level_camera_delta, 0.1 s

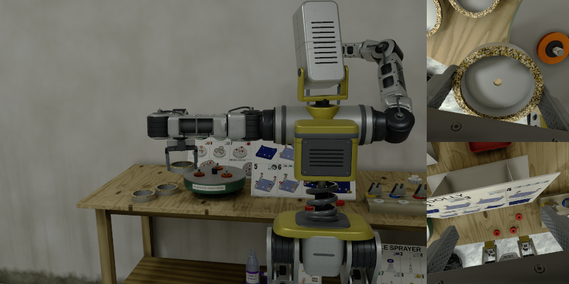R 449 212 1705, 0 100 1, 99 0 -17, 110. L -141 452 1623, 0 100 0, 99 0 12, 100. Base. Camera 594, -1 21 98, 100 3 0

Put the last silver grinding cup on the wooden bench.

R500500500 L458521491500490500490
